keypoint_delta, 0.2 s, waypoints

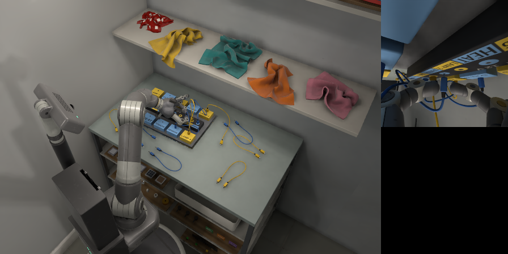R -11 1321 1277, 81 58 11, -9 -5 99, 17, tips 0 -21 158, 30 125 156, 0 19 160, -30 122 159. Base. Camera 1381, 0 74 67, 100 0 0

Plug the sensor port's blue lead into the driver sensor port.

R511486500478525504479526495t500500500i500499501m500499500r500503497 B500500500
